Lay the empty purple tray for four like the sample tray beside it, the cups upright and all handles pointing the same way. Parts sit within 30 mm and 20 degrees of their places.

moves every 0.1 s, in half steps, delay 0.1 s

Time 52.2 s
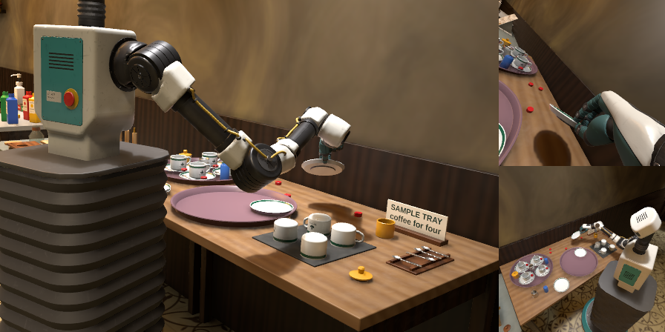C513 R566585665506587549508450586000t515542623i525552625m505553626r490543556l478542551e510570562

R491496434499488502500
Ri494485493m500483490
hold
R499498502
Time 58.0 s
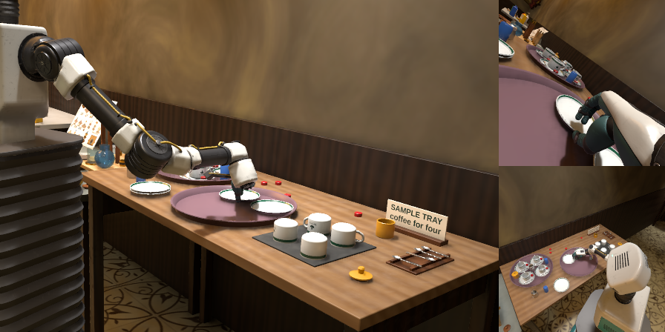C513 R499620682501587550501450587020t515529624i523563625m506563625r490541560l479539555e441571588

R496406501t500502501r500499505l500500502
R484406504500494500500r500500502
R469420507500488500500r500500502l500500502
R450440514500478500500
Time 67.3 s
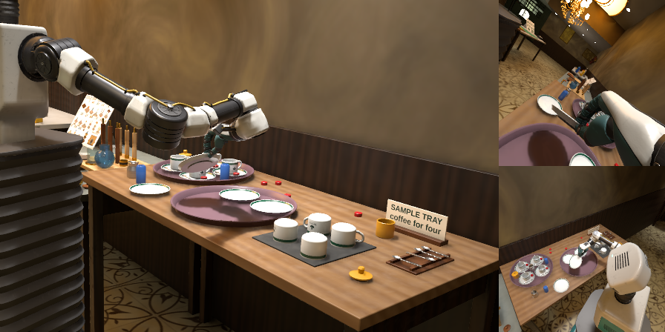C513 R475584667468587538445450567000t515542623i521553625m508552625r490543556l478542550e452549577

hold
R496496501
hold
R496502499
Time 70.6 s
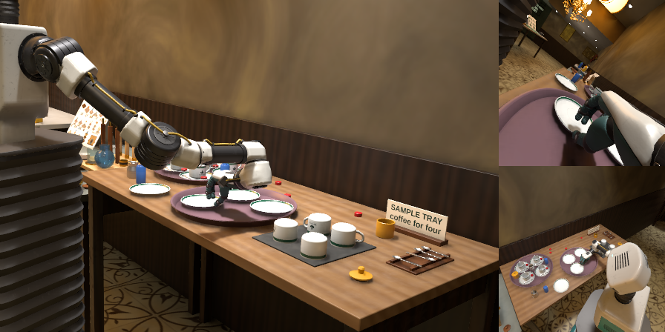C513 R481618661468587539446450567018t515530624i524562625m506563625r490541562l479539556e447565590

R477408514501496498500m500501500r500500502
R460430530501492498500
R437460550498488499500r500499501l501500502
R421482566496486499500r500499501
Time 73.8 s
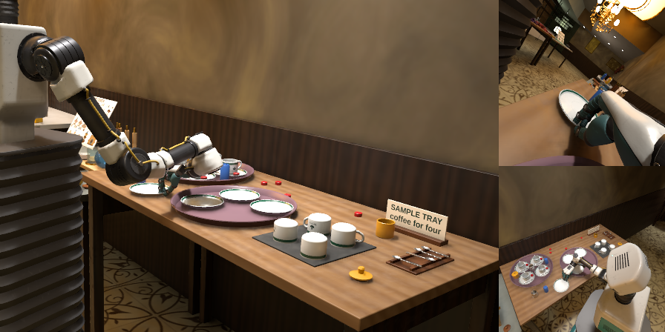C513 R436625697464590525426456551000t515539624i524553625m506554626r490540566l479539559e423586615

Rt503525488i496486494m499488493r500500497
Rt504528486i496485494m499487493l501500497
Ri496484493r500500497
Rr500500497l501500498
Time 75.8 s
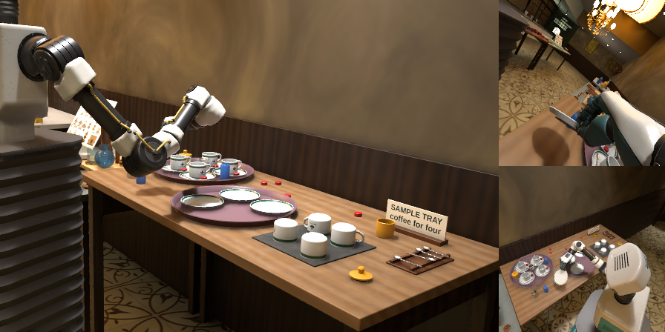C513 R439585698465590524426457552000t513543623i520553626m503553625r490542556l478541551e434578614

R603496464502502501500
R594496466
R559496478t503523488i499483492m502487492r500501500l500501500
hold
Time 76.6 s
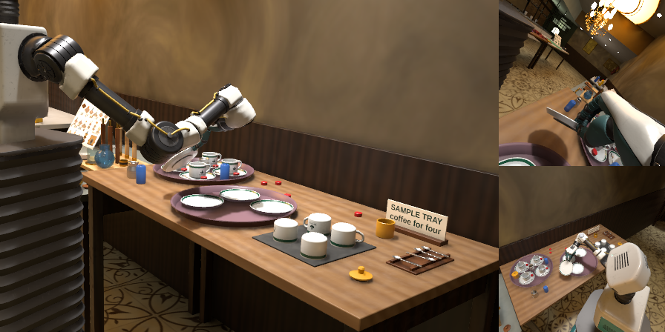C513 R460585691465590525427456552000t513543622i522552625m505554625r490543556l478542551e445567612

B496490504
Ri495488495 B493483507
B490477509
B487472511
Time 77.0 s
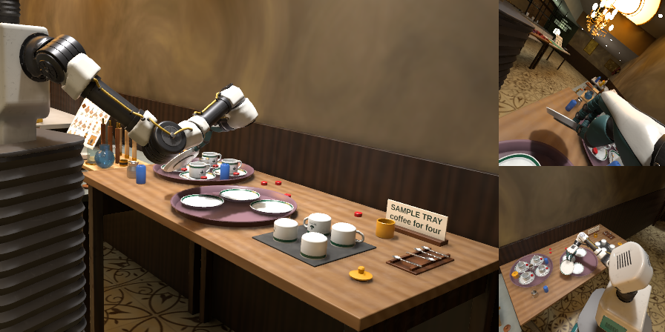C513 R463585688464590525426457551000t512543622i524552626m503554625r490543556l478542551e450567607

Rt505523489i496485493 B485468513
B484464514
B484462515
B484462515
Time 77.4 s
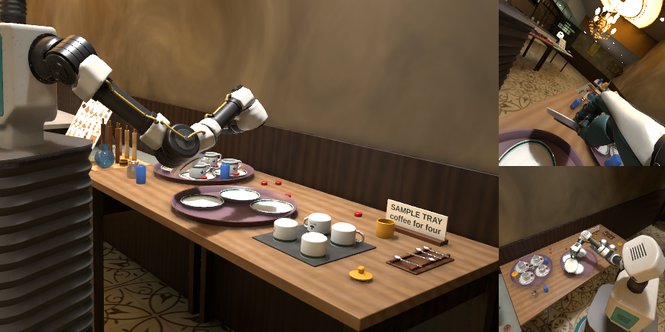C513 R469585680463590523424457548000t512542622i525551625m503554625r490543556l478542551e457567601

R498496501 B483462515
B484464515
B486467513
B487471511
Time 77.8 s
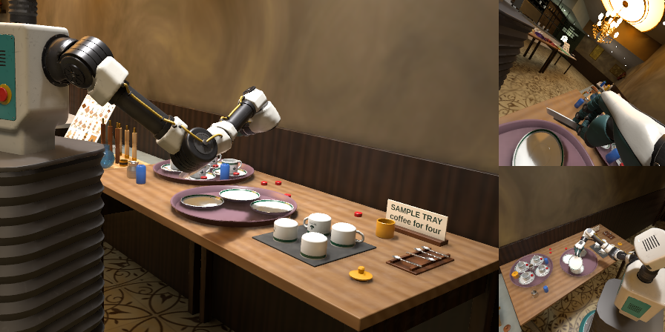C513 R477585672462590522422456544000t512542622i526551625m503554625r490543556l478542551e469567592

Rt505523489m502485491 B489477510
B492483508
B496489504
B498495501
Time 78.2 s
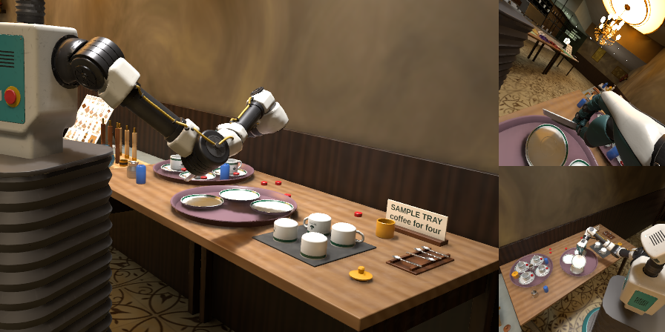C513 R482585667462590521421456542000t513542622i526550625m509554625r490543556l478542551e476567587

B498496502
Rt506523489 B495492504
B491486506
B487479508
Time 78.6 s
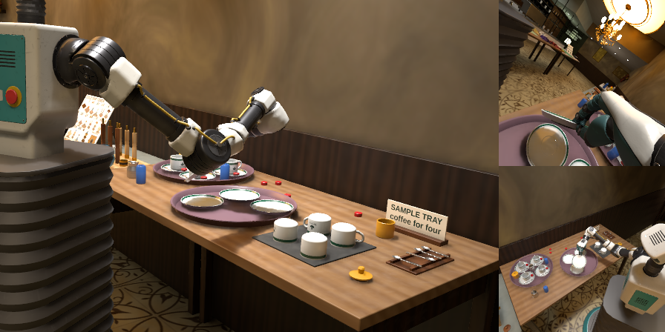C513 R483585666462590520420457541000t513542622i525550625m509554625r490543556l478542551e480567584

B484474511
Rt507523489m495483490 B482470513
B480467514
B479465515
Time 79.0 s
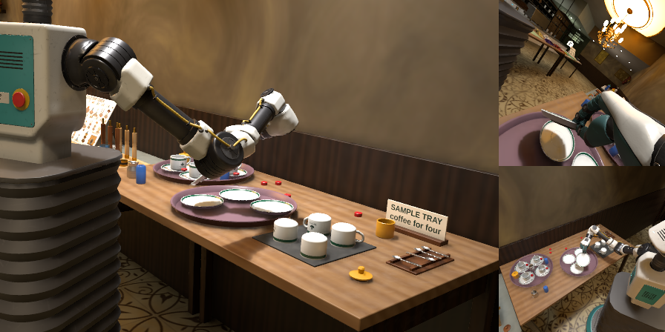C513 R489585657461590519419456538000t513542622i525550625m508554625r490543556l478542551e488567575

B479465515
Rt508524489m497483489 B479465515
B480467514
B482469513
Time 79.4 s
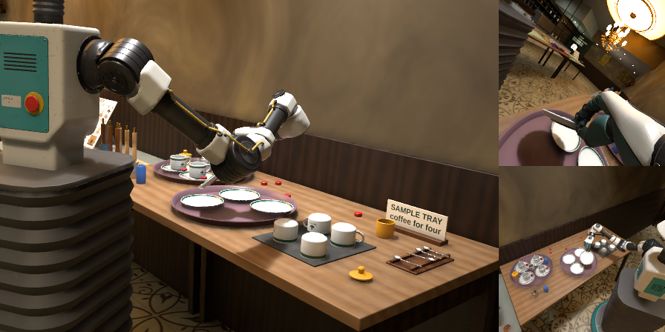C513 R495585649460590517417456535000t513542622i525550625m506555625r490543556l478542551e496567569

B484472511
Rt509524489 B486477510
B489482508
B493488505
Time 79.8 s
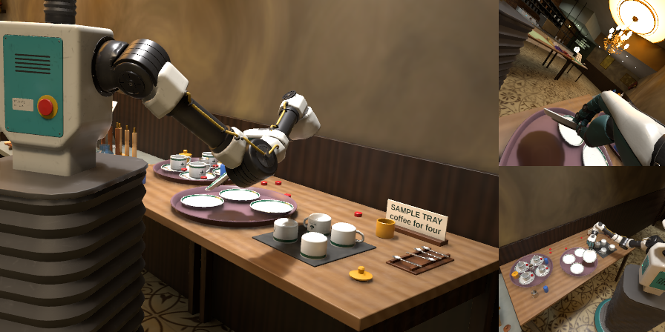C513 R502585641459590516416456532000t513542623i525550625m505554625r490543556l478542551e507567561

B497495502
hold
Rt510524488i494486493
hold
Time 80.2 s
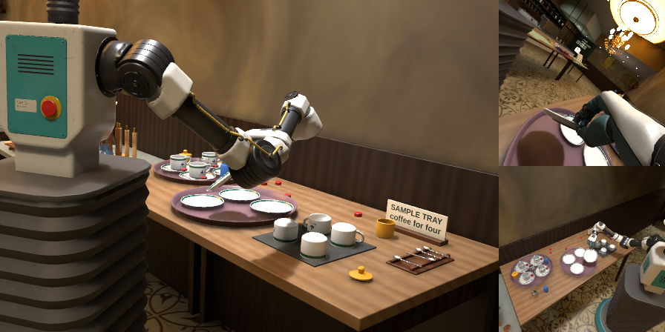C513 R502585641459590516416457532000t513542623i525550625m505554625r490543556l478542551e508567560

hold
hold
hold
hold
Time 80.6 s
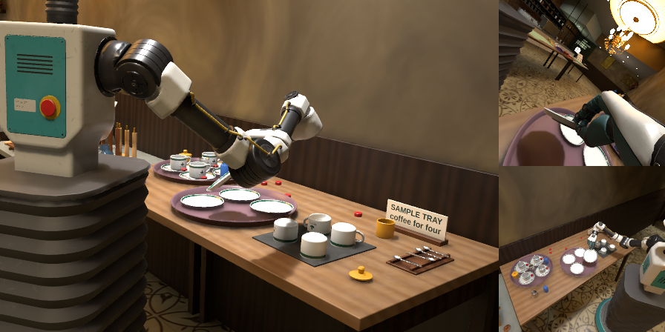C513 R502585641459590516416456532000t514542623i526550625m505554625r490543556l478542551e508567560

hold
R496536499t511524488i493485492m499482488
R498576499
R498590499
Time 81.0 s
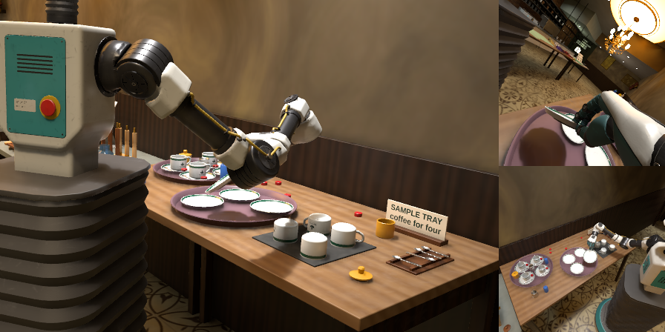C513 R502590641459590516416456532000t514542623i526550625m506554625r490543556l478542551e507568560

R500576500500500500500
R503560497
R509544492
R517538491
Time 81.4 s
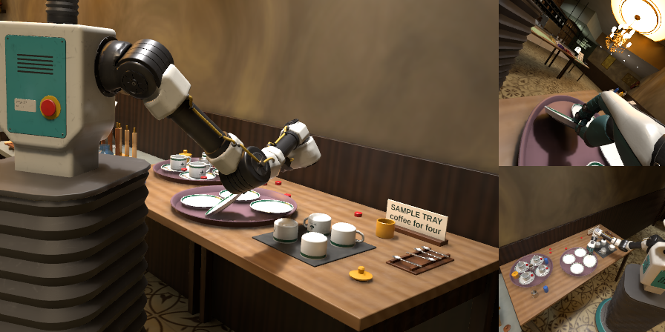C513 R503606641459590515416456532000t515542623i526550625m507554625r490543556l478542551e502572562

R522540490
R522542490
R517540491
R512538493
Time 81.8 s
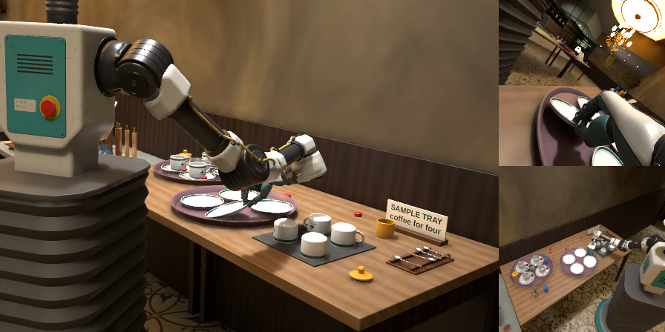C513 R508616639459590516416456532000t515541623i526550625m507553624r490543556l478542551e502571565

R508534494
R504526495t511526487i493484492m498485490
R499516498
R498508499
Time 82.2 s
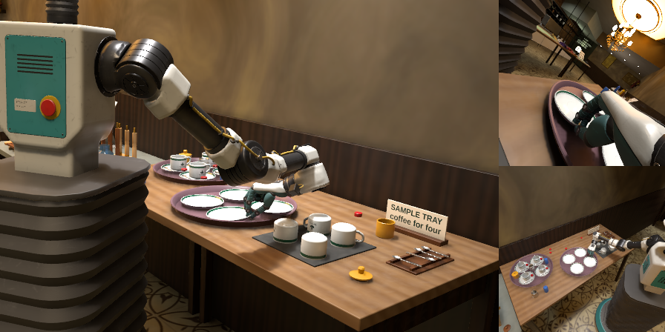C513 R510623638459590515416456532000t515540623i524550625m506552623r490543556l478542551e501569569

Ri495485493m499486492
hold
hold
Rt507529486i491484492m500488493
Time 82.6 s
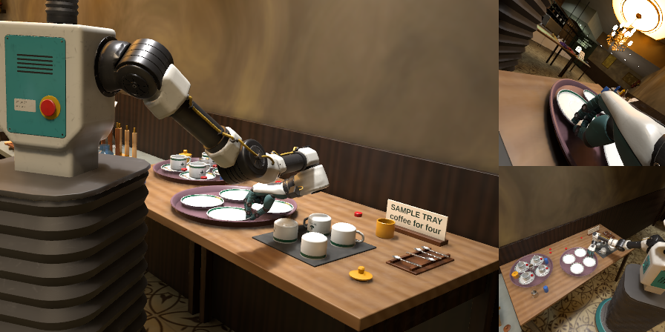C513 R510624639459590516416456531000t518539624i527549625m505551623r490543556l478542551e501569570

hold
R499496496
hold
R499496498
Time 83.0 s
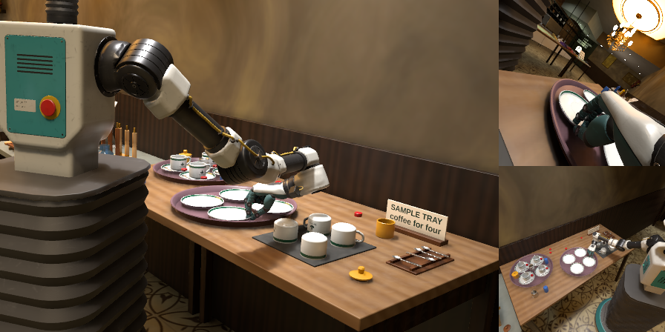C513 R510624638459590516416456531000t517539624i525550625m504551623r490543556l478542551e501569570

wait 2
Rt505522490i495488494m501491495
R498494499t502508497i498496498m501497498
R498492499t500499500i501501500m500501500
Rt500497500i502503500m500503500
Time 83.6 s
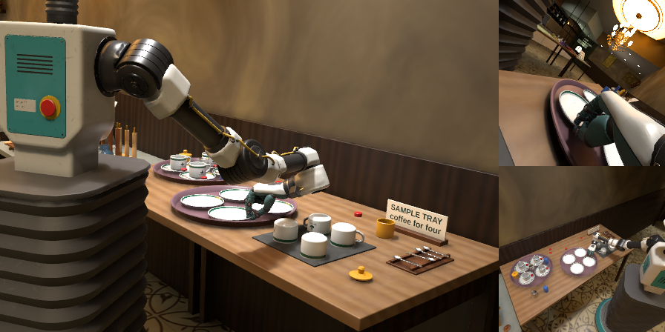C513 R510624638459590516416456532000t517538624i523551625m504551623r490543556l478542551e501569570

R497492497t500495500i502506501m499506501
R497488497t499492500i501512501m500511502r500499502l500498503
R496472499t499492500i500510500m502508502r500498506l500499503
R496452499t499497500i499506499m502505501r500499504l501498505
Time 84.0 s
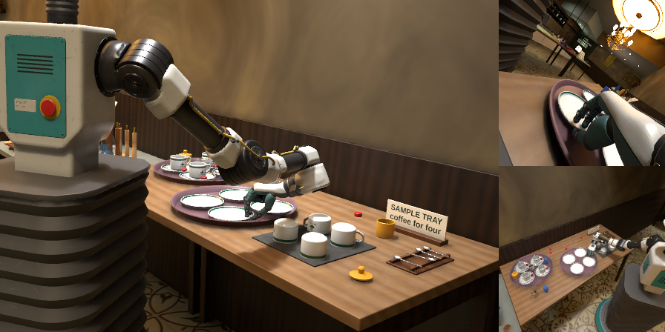C513 R510623638459590515416456532010t516533624i525557626m503557624r490543557l478542551e501569569

R497426497m502502500l500499502
R497404497i499500500m501502500r500500502l500500502
R496394499l500500502
R496402499
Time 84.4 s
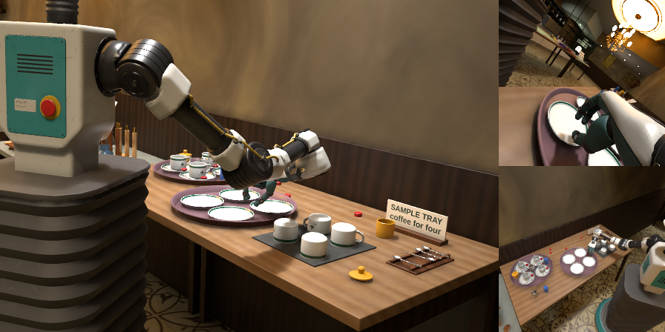C513 R510609638459590515416457532018t515530624i524563625m506563624r490541561l478540555e504569563

R498436499r500500502
R498474499l500500502
Rr500500502
Rr500500502
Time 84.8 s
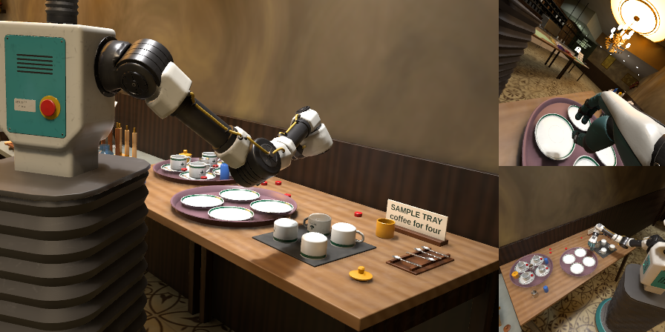C513 R510595638459590515416457532019t515530624i524563625m506563625r490541564l478540558e508567561

hold
Rr500499501l501499501
hold
R496496499
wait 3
Rt500499501i500503501m500499500
Rt499491502i499513502m500493496
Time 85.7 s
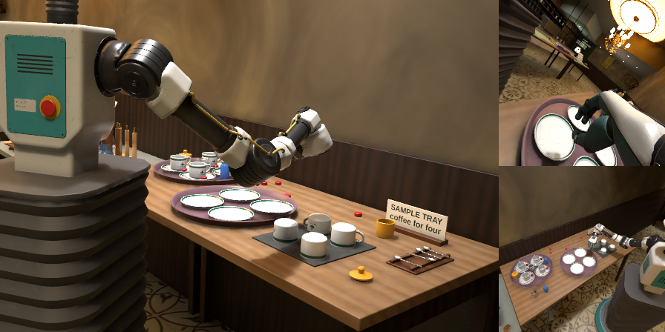C513 R510596638459590515416456532019t515530624i524563625m506563625r490540566l479539560e508567561

Rt499476502i496527502m499482477
Rt500465499i494534499m500481461
Rt501470498i495527497m500490459
Rt501480497i495516496m501498478
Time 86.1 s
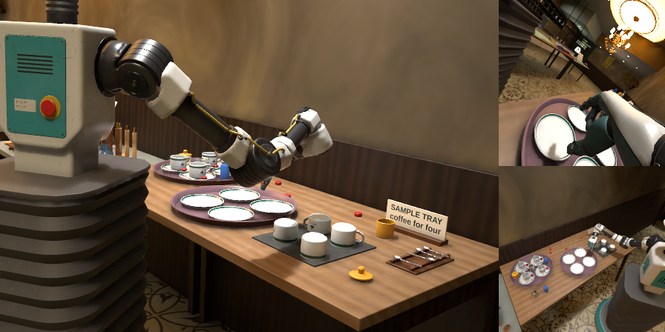C513 R510596638459590515416456532053t515501626i519596627m505543593r490540566l479539560e508567561

Rt500491498m501499491
Rm500500495
Rm500501496
R514498496501508498500t500516501i500489501
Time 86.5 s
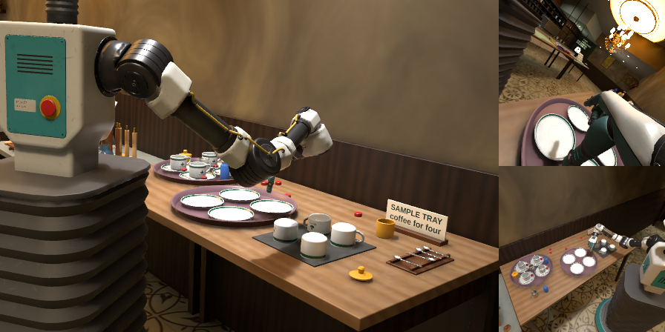C513 R510596638459590515416456532071t515488623i515606624m506543575r490540566l479539560e508567561

R545498491500522494500
R569500487498534491500t500514501i500487501
R576498485499536489500t500512500i500487500
R574500485499536489500t500513500i500487500
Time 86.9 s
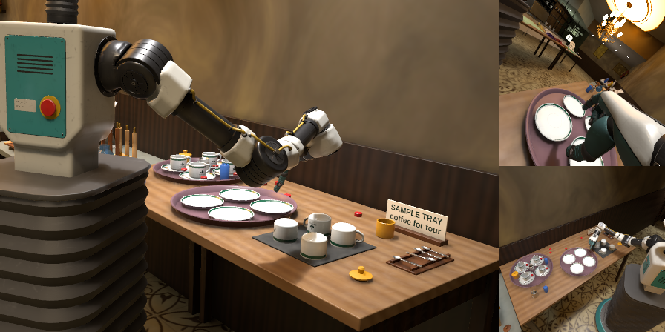C513 R523596637468592522422461549045t515506625i515589625m506544574r490540566l479539560e513564553

R573500487499538489500t500512500i500488500
R572500484499538489500t500511500i500488500
R573500480499538489500t500509500i500488500
R572500478497536489500t500508500i500488500
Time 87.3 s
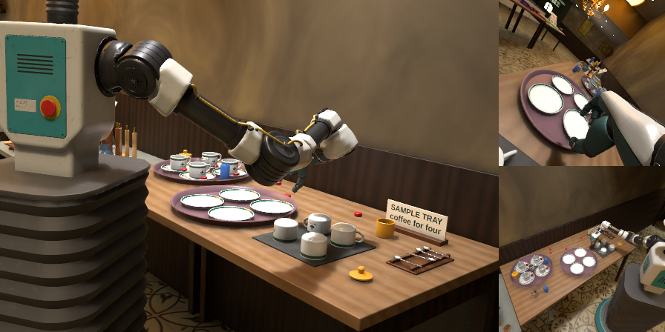C513 R537597634480594528434466567025t515519625i515575625m506544574r490540566l479539560e517561545

R570500475497536491500t500510500i500490500
R569500473497536491500t500503499i500496499
R568500470497536491500t501514496i501487496m500500498r500500498l500500498
R566500468495538490500t500504499i500496499m500499500r499500500l500500499
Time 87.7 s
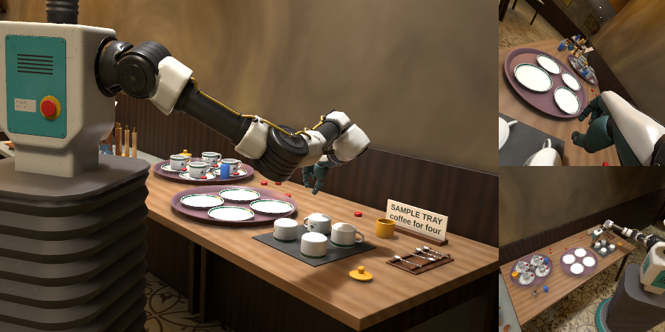C513 R555598628495596528454473585008t515530624i516562624m506544574r490540565l479539559e521554533

R567498464494538492500t501512497i501489497m500500498r500500498l500501498
R566498462494536492500t502518494i503483494m500500497r500500497l501500498
R567500460492536491500t500499501i500502501m500500501r500500501l500500501
R563502457492536491500t500503500i500498500m500500499r500501500l501500500
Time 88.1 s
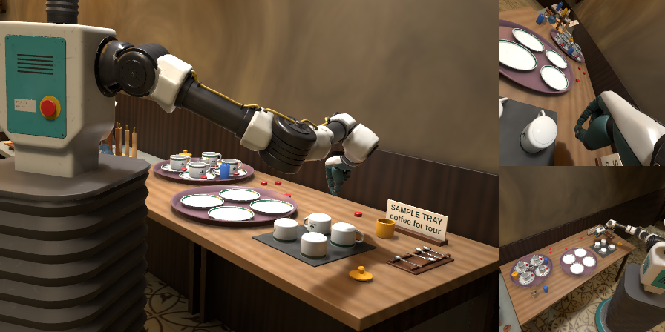C513 R569599621506597524474478594000t516541621i517552622m506544571r490540563l479539557e523549527

R563500452492538493500t499490503i498510503m500500502r500500502l500500502
R563500450492538493500m500500502r500500502
R562500448492536493500t499492502m500500502
R561500443491536495500r500500501
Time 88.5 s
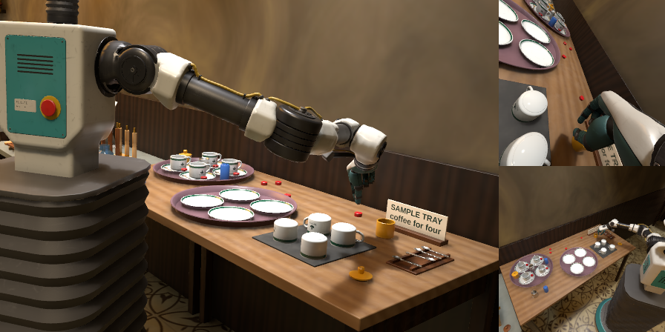C513 R583600611516598515500485599005t515532624i516561625m506543574r490540566l479539559e525542521

R562500441491536495500
R560500439491538495500
R559500436490538497500
R558500432490536497500
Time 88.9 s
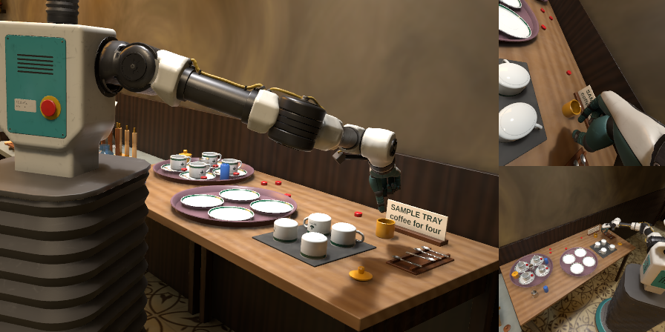C513 R597600598521598504526491596007t515531624i515562625m506544574r490540566l479539559e526536518

R557500430490536497500
R555500429488538498500
R553504430490536499500
R545516441492530498500
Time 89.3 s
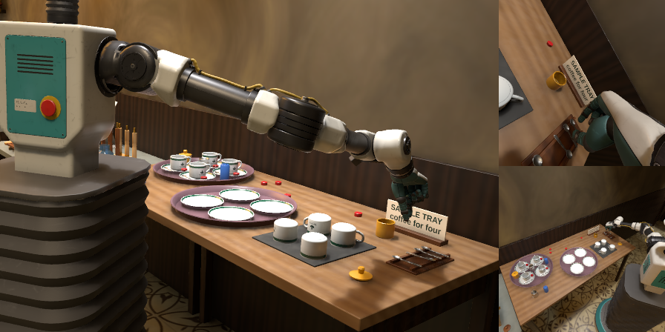C513 R610601583521597491551497586007t515531624i515562625m506544574r490540566l479539559e526537518

R532534455492522498500
R516554476494512498500
R503570490498506499500
R496560501
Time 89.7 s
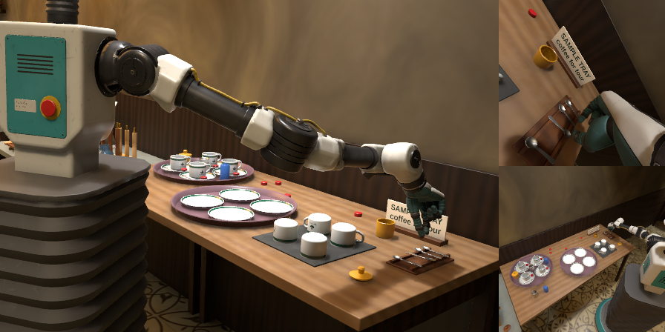C513 R617611574520597484562500578007t515531624i515562625m506544574r490540566l479539559e523547524

R493530502
hold
hold
hold
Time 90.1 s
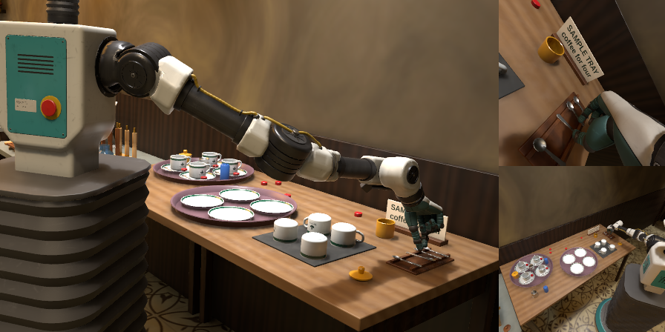C513 R617617575520597484563500578007t515531624i515562625m506544574r490540566l479539559e521553530

hold
hold
R494494500
hold
hold
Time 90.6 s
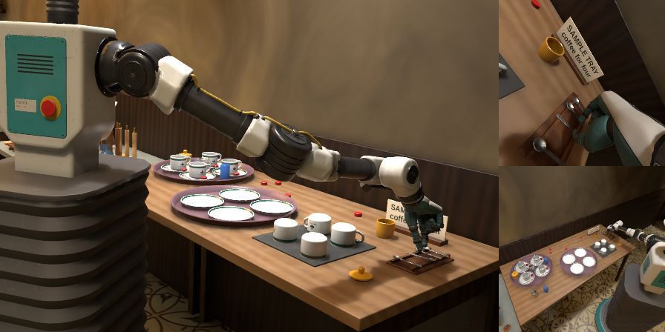C513 R617617575520597484563500578007t515531624i515562625m506544574r490540566l479539559e521553530

hold
R492516498498510499500
R492534500498518499500t500506500i500497501
R491536502500514500500
R494522500t500506500i500495500
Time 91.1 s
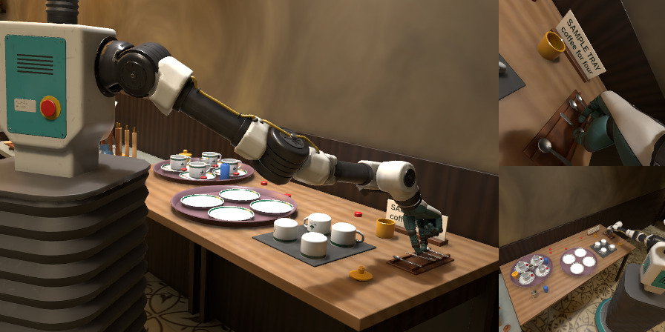C513 R616621574519597482568500574006t515532624i515561625m506544574r490540566l479539559e520556532

R494510498t500505500i501493500
Rt500504500i501494500
Rt500505500i501494499
Rt500503499r500500499
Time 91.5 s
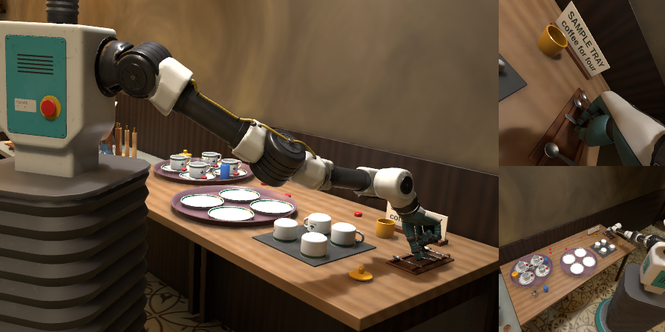C513 R617624575519597482569500572000t515538625i516556627m506543574r490540566l479539559e519558536

Rt501507497i502491496m500500497r500500497l500500498
Rl501500497
R494494498t501509497i501490497m500500497r500500497
R494474498m500500497r500500497l501501497
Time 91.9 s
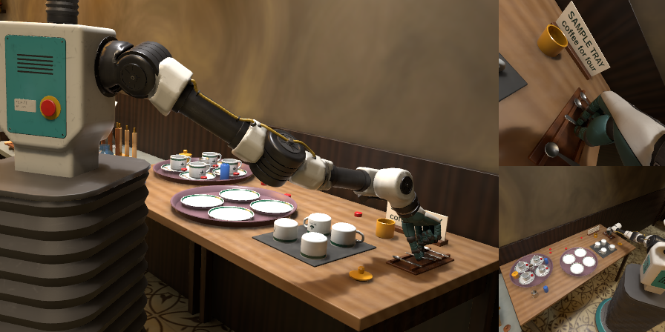C513 R616625575519597482569500572000t515539624i517554625m506544572r490540564l479539557e519558535

R496450499m500500497r500500497
R496416499t501507498i501492497m500500497r500500497l500500498
R491396503500498500500t501506499i501494498m500500497r500501498l500501498
R476406518500490500500l500501499
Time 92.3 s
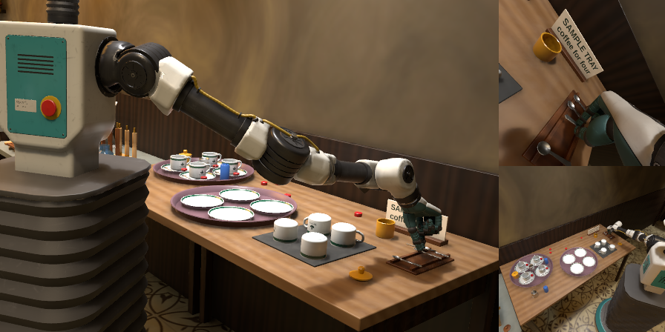C513 R617616575519597482569500572000t515539624i516554626m506544568r490540560l479540555e521554528

R457430537500484500500m500501500
R438462559500476500500t501508498i501493498m500500501l500500501
R423484573499470502500i501492498
R417494579501468502500t502508497i502491497m500500499r499501500
